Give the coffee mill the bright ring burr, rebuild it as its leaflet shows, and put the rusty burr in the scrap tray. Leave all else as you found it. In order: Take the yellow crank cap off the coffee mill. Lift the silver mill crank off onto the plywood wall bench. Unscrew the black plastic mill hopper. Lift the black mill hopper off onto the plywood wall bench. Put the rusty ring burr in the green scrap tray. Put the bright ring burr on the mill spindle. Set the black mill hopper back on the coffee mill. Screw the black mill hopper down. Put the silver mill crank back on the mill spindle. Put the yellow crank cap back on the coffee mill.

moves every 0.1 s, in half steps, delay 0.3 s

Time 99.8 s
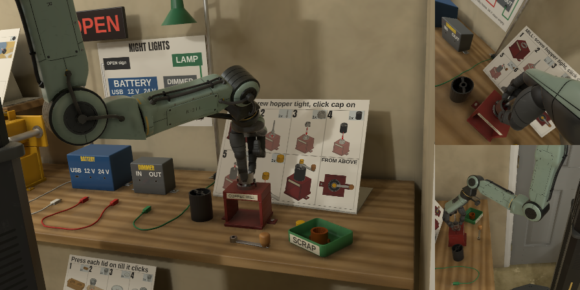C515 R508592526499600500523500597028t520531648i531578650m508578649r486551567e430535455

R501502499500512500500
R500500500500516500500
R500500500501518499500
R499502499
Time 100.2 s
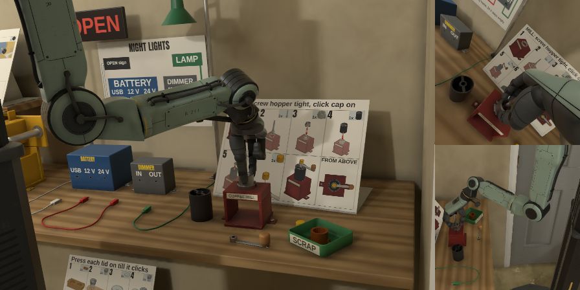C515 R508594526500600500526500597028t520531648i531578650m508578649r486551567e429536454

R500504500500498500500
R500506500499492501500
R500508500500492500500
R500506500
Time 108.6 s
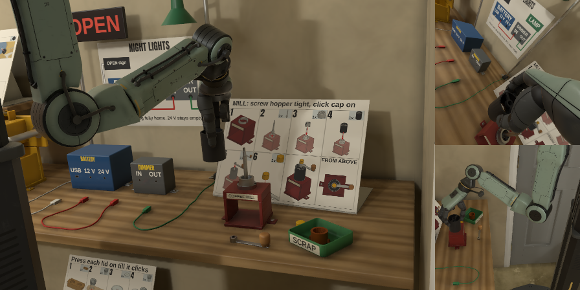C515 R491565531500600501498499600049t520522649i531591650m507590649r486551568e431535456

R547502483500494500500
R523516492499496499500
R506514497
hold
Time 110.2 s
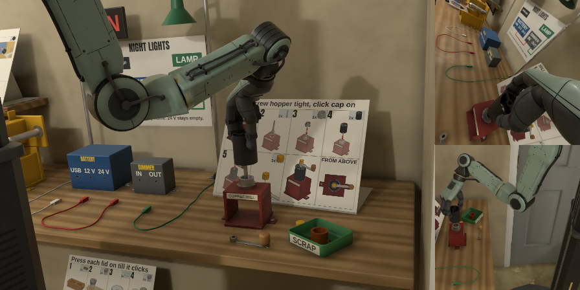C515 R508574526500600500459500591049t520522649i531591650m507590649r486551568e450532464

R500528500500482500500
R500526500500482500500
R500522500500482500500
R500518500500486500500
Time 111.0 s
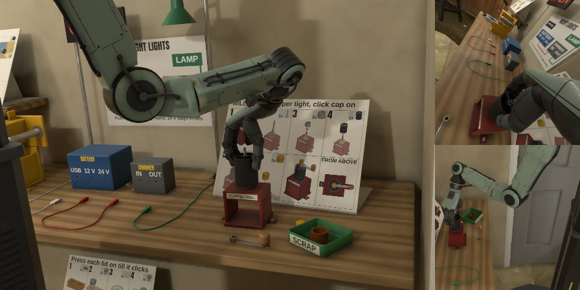C515 R508586526499600500435500576049t521522649i531591650m507590649r486551568e455530467

hold
R501502501500516500500
R500502503500536500500
R499502501500560500500
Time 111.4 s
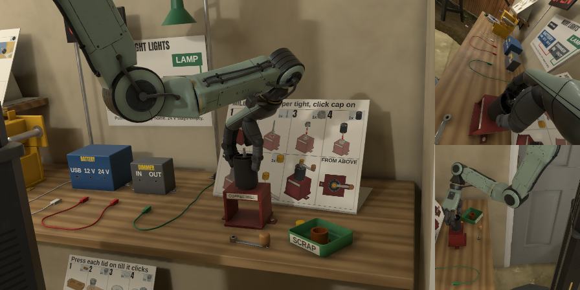C515 R508586526500600500435500576049t521522649i531591650m507590649r486552567e455530467

R500504503500582500500
R500504503501588499500
R500502503501582499500
R501502501501576499500
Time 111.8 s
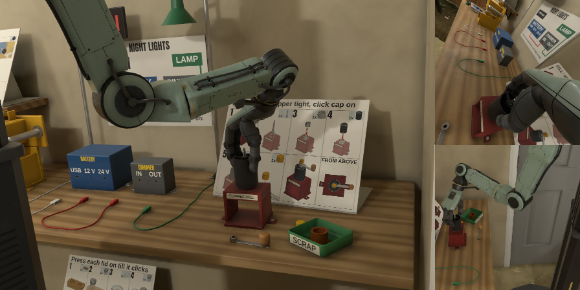C515 R508586526500600499463501593049t520522649i531591650m507590649r486552567e444533461

R501502501501570499500
R501502501501564499500
R501502501501560499500
R501502501501558499500
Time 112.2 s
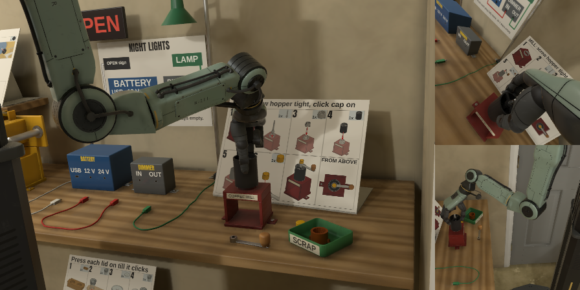C515 R507586526500600499523501597049t519522649i531591650m507590649r486552567e429536454

R501502501501554499500t501543486i498478495m501480494
R501502501500552497500
R501502501500552497500
R503502503500554500500
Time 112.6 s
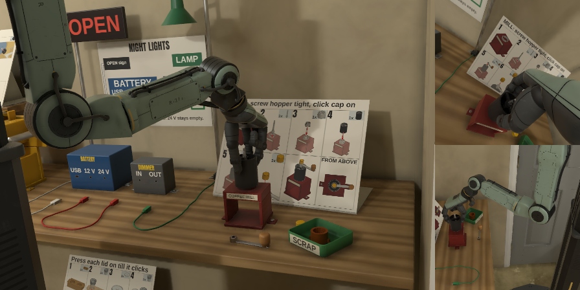C515 R507586526499600500562500578049t519522649i531591650m507590649r486552567e422536450

R503502500500554500500t505543486
R503502500500554500500
R503502500500554500500
R503502500499556499500t507543486
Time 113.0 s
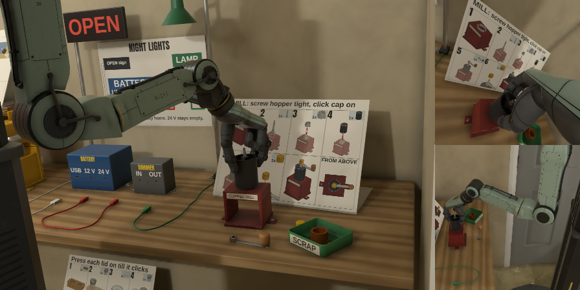C515 R507586526500600500585500552049t516522648i532590650m509591650r486552567e421535448

R503502500499560499500
R503502500500566500500
R503502500500570500500
R503502500499576501500
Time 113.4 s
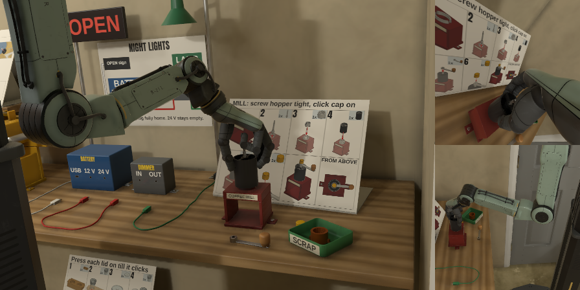C515 R507586526500600500600500508049t517522648i532590650m509590650r486552567e425536452

R503502500499582501500
R503500500497576500500t507543486
R503500500497556500500
R503502500500534500500
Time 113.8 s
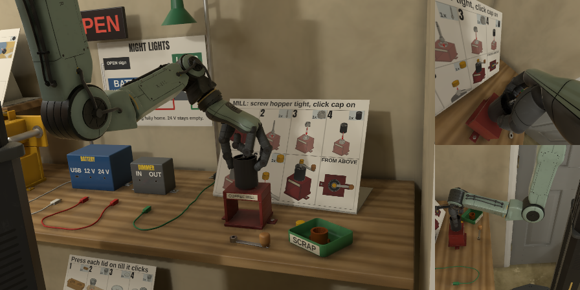C515 R507586526500600501589500455050t517521648i532590650m509590650r486552567e433534465

R501500499500516500500
Rt508543486
hold
hold
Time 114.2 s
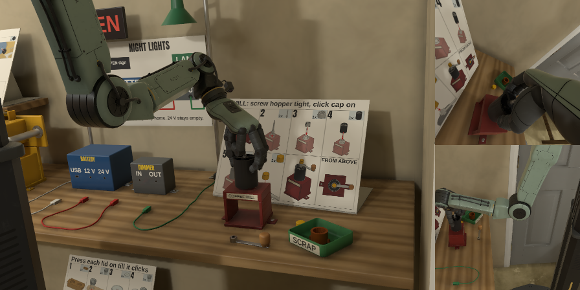C515 R507586526500600500569500427049t518522648i532590650m509590650r486552567e438533472

R503502500t503523495i498489498m499489497
Rt499500500i500499500m500499500
Rt499500500i500501500m500501500
Rt499500500
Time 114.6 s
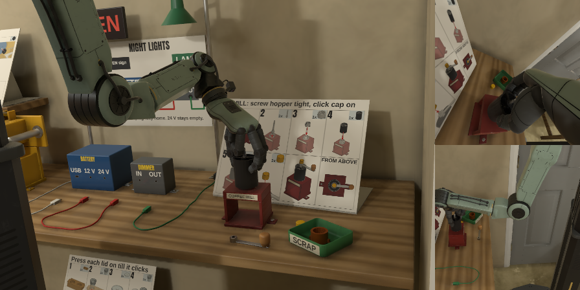C515 R507586526500600500567500426050t519521648i532590650m508590650r486552567e438533473

Rt500501500i500501500m501501500
Rt501500500i500501500m500501500
R500500500t501497500i500505500m500505500r500500501
Rt501494500i500506500m500508500r500498505
Rt501496500i499505500m500505500r500499506
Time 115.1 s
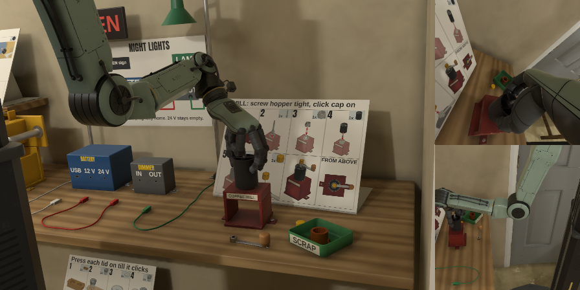C515 R508586526500600500567500426055t518518648i532592650m509592650r486552567e438533473

Rt501499500i499501500m500501500r500499506
R500500500500492500500t501502500i499499500m500498500r500499506
R500500500500476500500t500502500r500499505
R500500500500454500500r500498505
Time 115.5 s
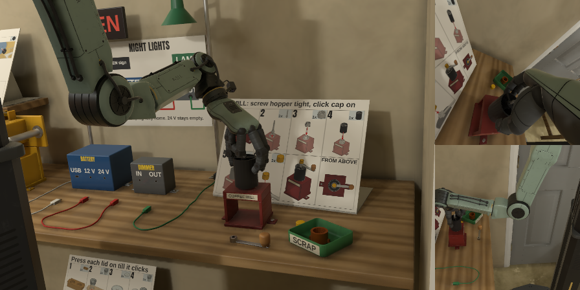C515 R508586526500600500567500426065t519514648i531598650m509598650r486551573e438533473

R499500499500432500500r500499503
R499500499503422500500
R499500499503424500500
R500500500501428499500
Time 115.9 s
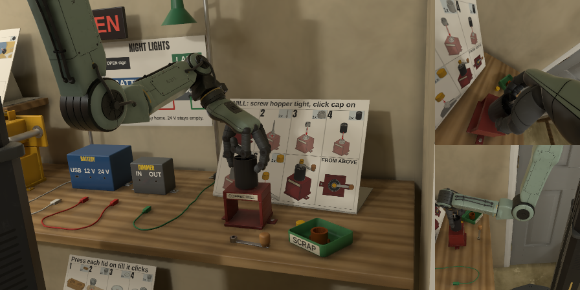C515 R508586526500600499588500452062t519516648i531597650m509597650r487548579e433535465

R500500500501432499500
R500500500501438499500
R500500500501444499500
R500500500503446500500
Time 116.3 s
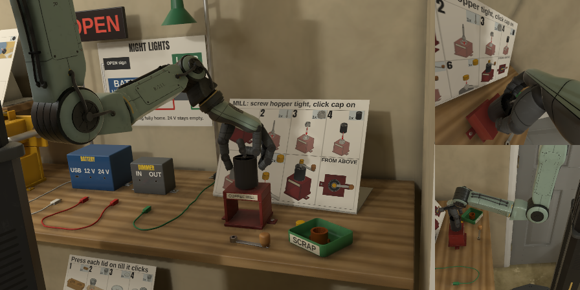C515 R508586526499600499600501506062t519516648i531597650m509597650r487548580e426536452

R501500499503446500500
R501500499501448499500
R500500500501450499500
R500500500501450501500
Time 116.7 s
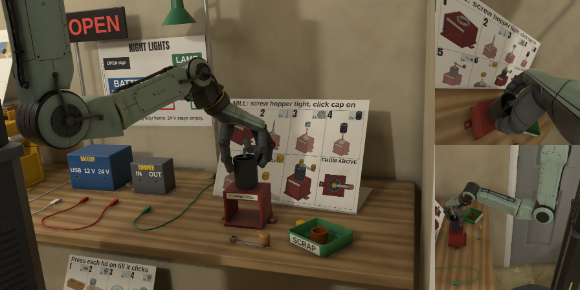C515 R508586526500600500588500547062t519516648i531597650m509597650r487548580e422535448

R500500500501448501500
R500500500500446500500
R500500500500446500500
R500500500500444500500
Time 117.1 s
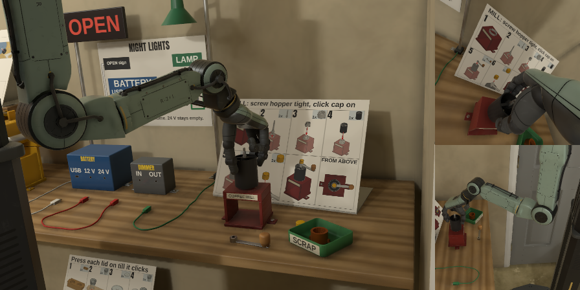C515 R508586526500600500564500577062t519516648i531597650m509597650r487548580e422536450

R501500499500438500500
R501500499500434503500
R500500500500428503500
R500500500499422501500
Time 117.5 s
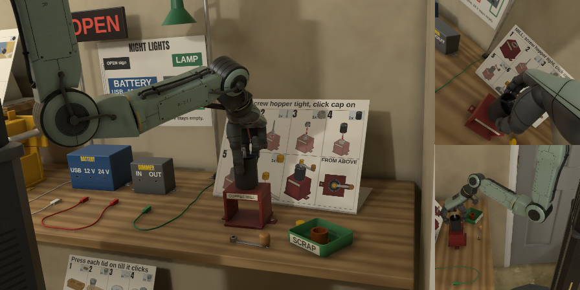C515 R508586526501600500531500595062t519516648i531596650m509597650r487548580e427536453

R501500499499416501500
R501500499499408501500
R501498501499414501500
R501496501499436501500
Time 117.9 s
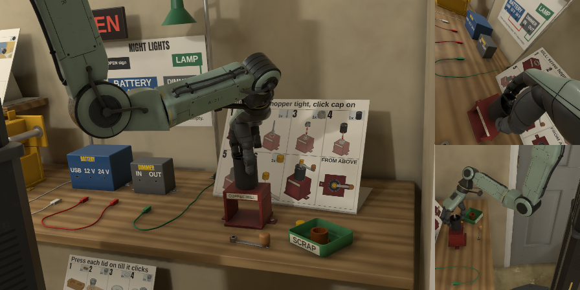C515 R508586526501600501474500597062t519516648i531597650m509597650r487548580e440534459

R500496500497460503500
hold
R499498499499496501500
hold
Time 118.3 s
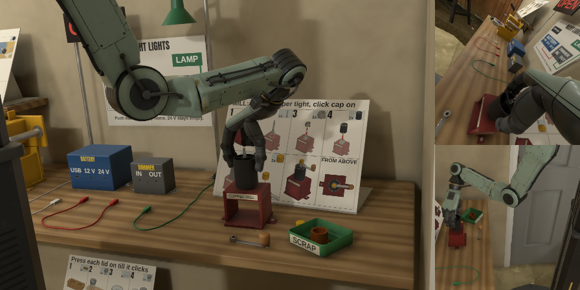C515 R508586526501600501427500568062t519516648i531596650m509597650r487548580e456529468

hold
Rt500503500i500497500m500497500
Rt500506500i500494500m500494500
Rt500509500i500495500
Rt500504500i500495500m500495500
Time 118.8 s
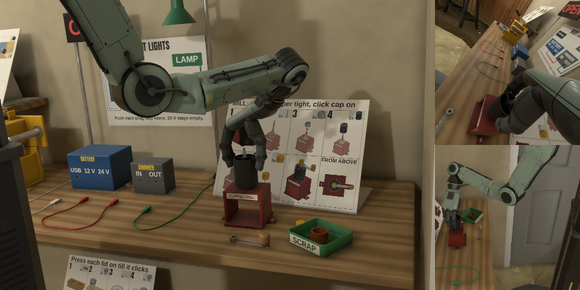C515 R508586526500600500424499565062t519516648i531597650m509597650r487548580e459528470

Ri500498500m500498500
Rt502519497i499490499m499490498r500500498
Rt503535492i498483497m499483495r500500496
Rt504542487i498479495m499480493
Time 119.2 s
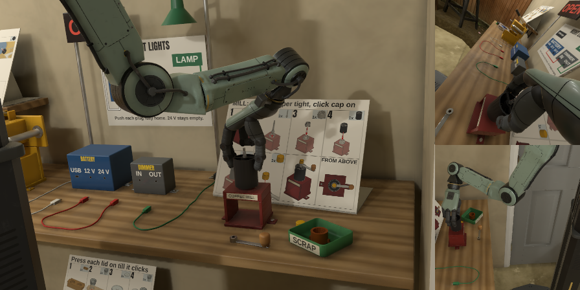C515 R508586526500600500424500565053t519520649i531592650m509592650r487548580e459528470

R500500500500506500500r500500496
R499502501499520499500t504543487i498477495m499479493r500500497
R499502501499542499500t504541487i498478495r500500497
R499502501500570500500t503539489i498479496m500481494r500501497
R499502501501588499500t503535490i498482496m500483495r500501497
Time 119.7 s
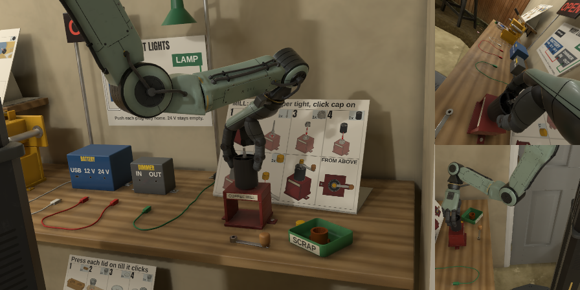C515 R508586526500600500429500570049t519522648i531591650m508590650r487549574e457529469

R499502501501590499500t503531492i498484497m500485496r500501497
R499502501501586499500t503528493i498486497m500486496r500501497
R499502501500578497500t503526495i498487498m500487497
R499502501500572497500t503526495m500488497r500501498
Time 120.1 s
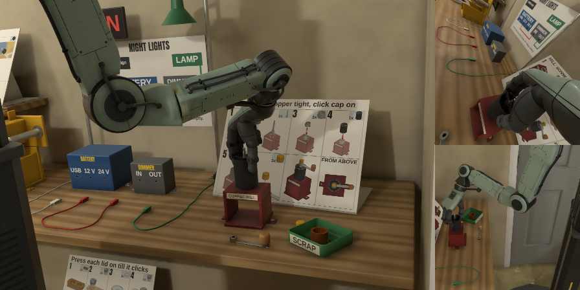C515 R508586526500600500480500598050t519521649i531590650m508590650r487550570e442534460

R499502501501568499500r500502499
R500502500500562500500t503528494
R500502500500556500500t503530493i499486497m500487496
R499502501500554497500t504532492i498485497m500486496
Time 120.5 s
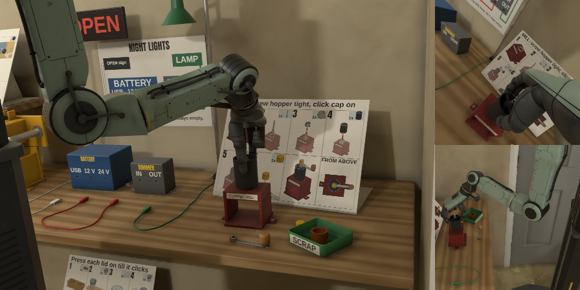C515 R508586526500600500535500594050t519520649i531590650m508589650r486551568e427536453

R499502501500554497500t504534492i498484497m499485496
R499500501500552500500t504535492
R501500501500552500500
R501502501499552499500t504533492
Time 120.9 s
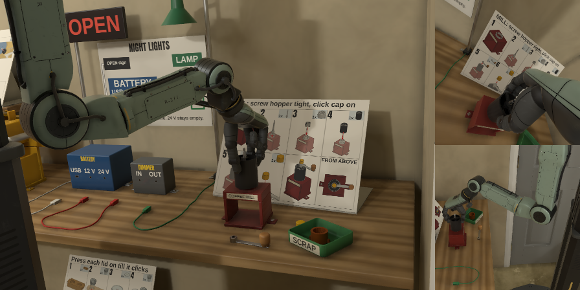C515 R508586526500600500567500574050t518521648i531590650m508590650r486552568e422536450

R501500501499552499500
R501500501499554499500t504531493i498485497m500486496
R501502501500556500500
R501500501500558500500
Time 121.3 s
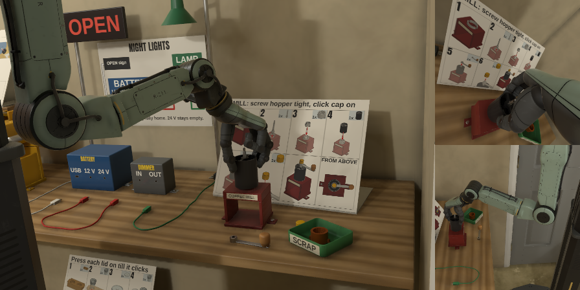C515 R508586526500600500590500543050t518521649i531590650m507590650r486552568e421535448

R501500501499562499500
R501500501497568500500
R501500501499572501500
R501500501499578501500
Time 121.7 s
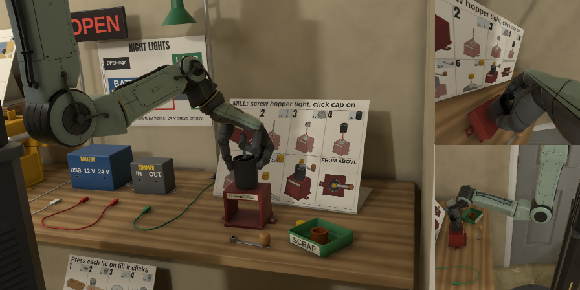C515 R508586526501600501600499494050t519521649i530590650m508589650r486552568e426536453

R501500501499580501500
R501500501497564500500
R501500501497542500500
R501500501499520501500
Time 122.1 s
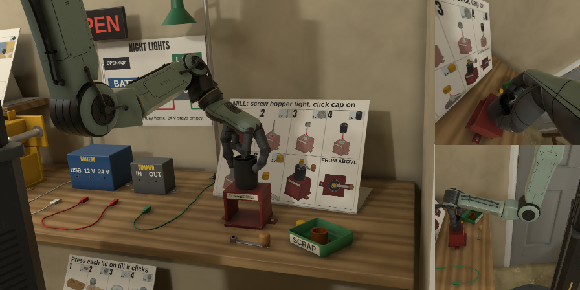C515 R507586526500600501580500441050t519521649i530590650m508590650r486552568e435534467

hold
hold
Rt503522496i499490498m500490497
Rt501506499i500497499m500497499
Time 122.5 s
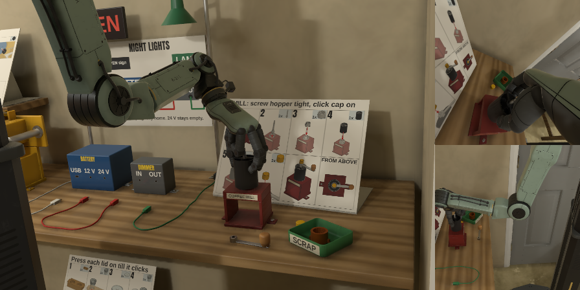C515 R507586526500600500568500426050t518521649i530590650m508590650r486552568e438533473

Rt500499500i500501500m500501500
hold
Ri500501500m500501500
Rt501500500i500501500
Rt500497500i500503500m500503500
Rt501495500i500505500m500506500r500498504
Rt501496500i500504500r500499506
Rt501499500i500502500m501502500r500499506
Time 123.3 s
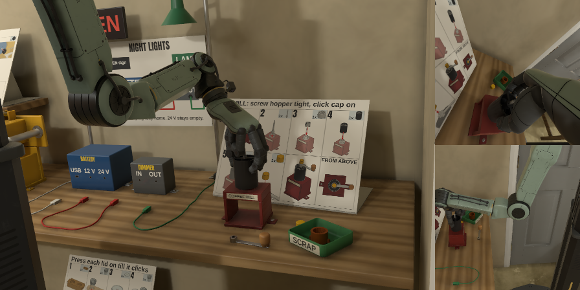C515 R508586526500600500568500426055t518518649i531592650m507592650r486552568e438533473

R500500500500498500500t501501500r500499506
R500500500500484500500r500498505
R500500500500464500500r500498505
R499502499500442500500t500501500
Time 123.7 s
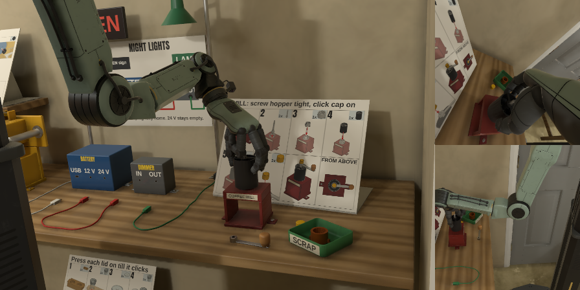C515 R508586526500600500568500426063t519514649i531597650m508597650r487551574e438533473

R499502499500424500500
R499500499503422500500
R499498499503426500500
R501500499501430499500
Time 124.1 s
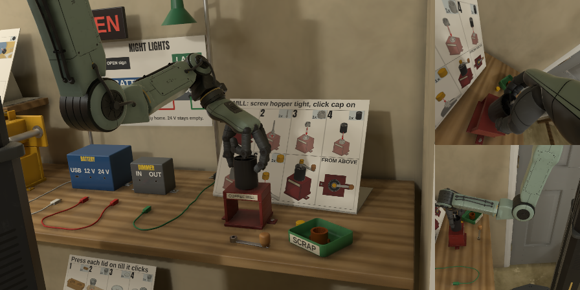C515 R508586526500600499585500447062t519515649i531597650m508597650r487548579e434534466

R500500500501436499500
R500500500501442499500
R500500500501444499500
R500500500503446500500
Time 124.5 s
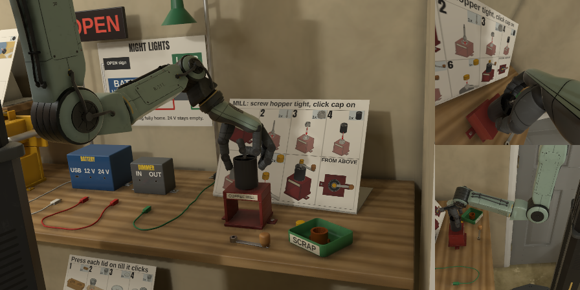C515 R508586526500600499600500507062t519516649i531597650m508597650r487548580e425536451

R499500499503448500500
R501500499501448499500
R501500499500450500500
R500500500501450501500
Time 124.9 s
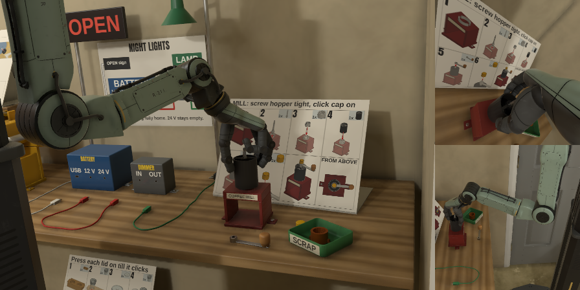C515 R508586526500600500588500547062t519516649i531597650m508597650r487548580e421535448

R500500500501448501500
R500500500500446500500
R500500500500444500500
R500500500500440500500
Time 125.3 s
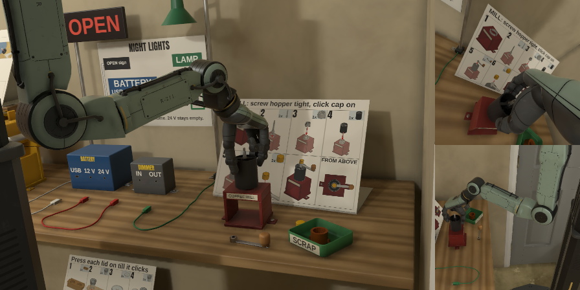C515 R508586526500600500563500577062t519516649i531597650m508597650r487548580e423536450

R501500499499436501500
R501500499499432501500
R501500499499424501500
R500500500499416501500
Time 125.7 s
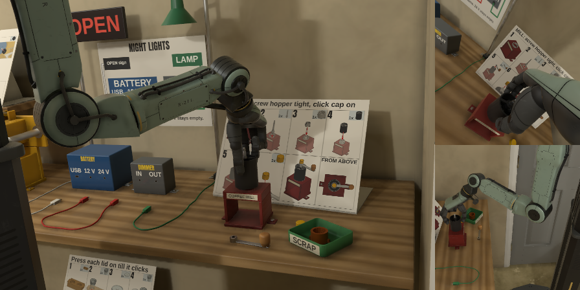C515 R508586526501600500529499596062t519516649i531597650m508597650r487548580e428536454

R501500501500410503500
R501500501498408504500
R500498500497426503500
R500498500499452501500
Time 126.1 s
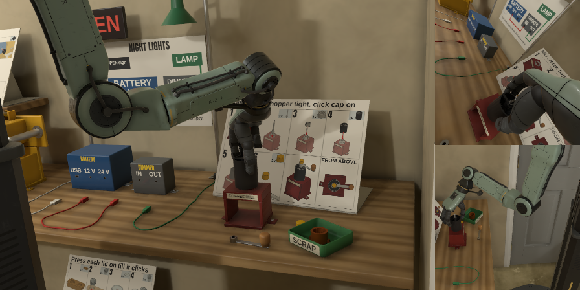C515 R508586526502600501464500593062t519516649i531597650m508597650r487548580e448533463

R499500499499476501500
R499500499497492500500
hold
hold
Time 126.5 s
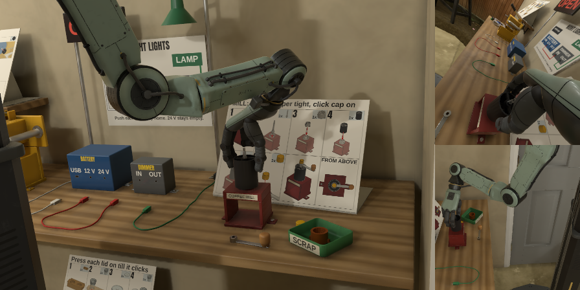C515 R508586526500600501427500568062t519516649i531597650m508597650r487548580e457529469

Rt500501500i500499500m500498500
Rt500505500i500495500m500495500
Rt500508500i500492500m500495500
Rt500505500i500495500m500495500
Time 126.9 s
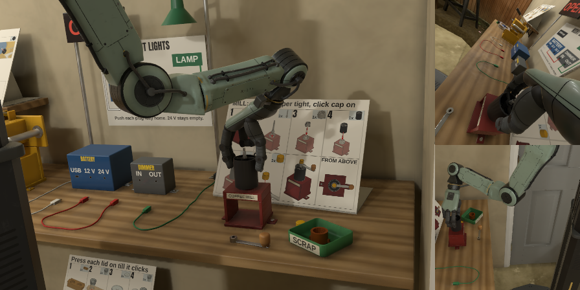C515 R508586526501600500424500565062t519516649i531597650m508597650r487548580e458529470

Rt500499500i500501500m500499500
Rt501514498i499494499m500493498r500500499
Rt502530494i499485498m499486496r500500496
Rt504543487i498478495m499480493
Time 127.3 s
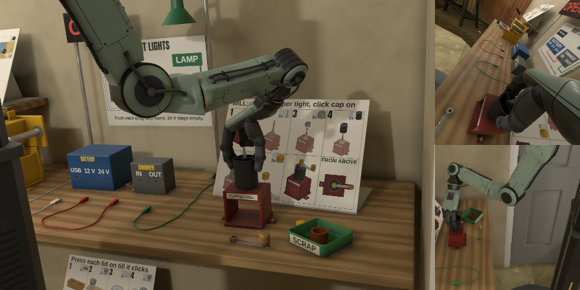C515 R508586526501600500424501565054t519519649i531592650m508592650r487548579e458529470

R499500499500502500500r500500496
R499500501500514500500t504543486i498477495m500478493r500500497
R499500501501532501500t504543487r500500497
R499502501500558500500t504541488i498479496m499480494r500501497
R499502501500582500500t504538490i497481496m499482495r500501497
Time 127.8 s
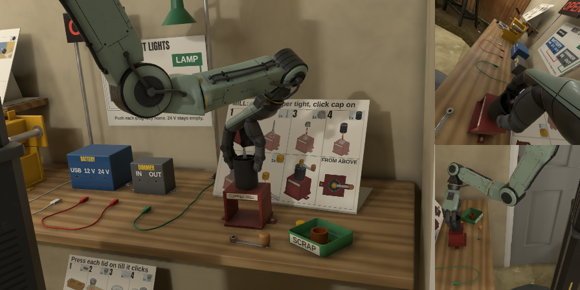C515 R508586526500600500426501567050t519522648i531591650m508590649r487548575e458529469

R499502501500590500500t504533492i497484497m499484496r500501497
R499502501501588499500t504530493i498485497m500486496r500501497
R499502501501582499500t504527494i498487498m500487497r500501497
R499502501501574499500t504526495m500488497r500501498
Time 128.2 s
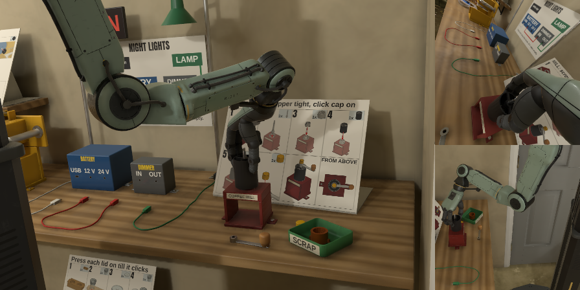C515 R508586526499600499474501597050t518521649i531590650m508590650r487550571e444534461

R499502501500568497500i498488498r500502499
R499502501500562497500t504528494i499487498m500487497
R499500501500558500500t504530493i499486497m500486496
R499500501500556500500t505533492i498484497m500485496
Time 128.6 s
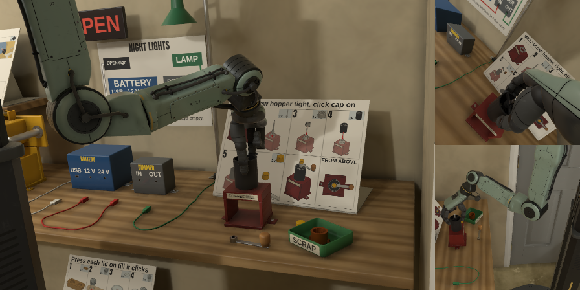C515 R508586526499600500531501595051t518520649i531590650m508590650r487551568e429536454

R500502503500554497500t505533492
R499500501500552497500t505534492
R499500501499552499500
R500500503499552499500t505533492
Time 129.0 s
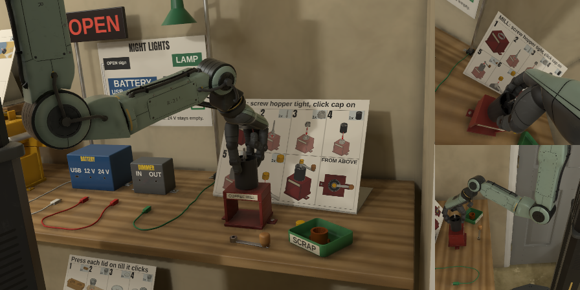C515 R508586526499600500568500574050t518520649i531590650m508590650r487552568e422536450

R500500503500552500500
R500500503500554500500
R500500503499554499500
R500500503499556499500t505532493
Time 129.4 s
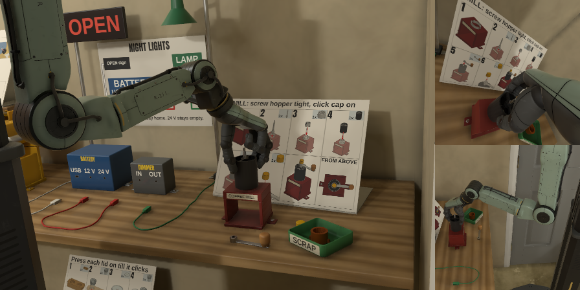C515 R508586526500600500591500542050t518521649i531590650m508590650r487552568e421535448

R500500503499560501500
R500500503499566501500
R500500503497570500500
R501500504497576500500
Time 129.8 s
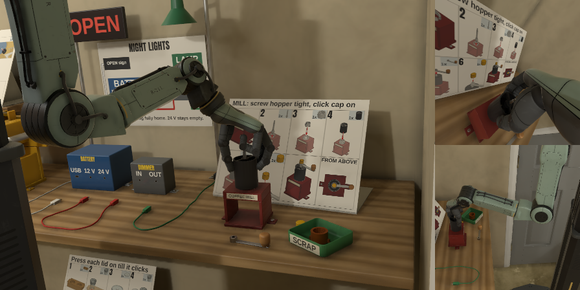C515 R507586526500600501600500500050t519521649i531590650m508590650r487552568e426536453

R503500503499582501500
R503500503499570501500
R503500503497552500500
R501500501497530500500
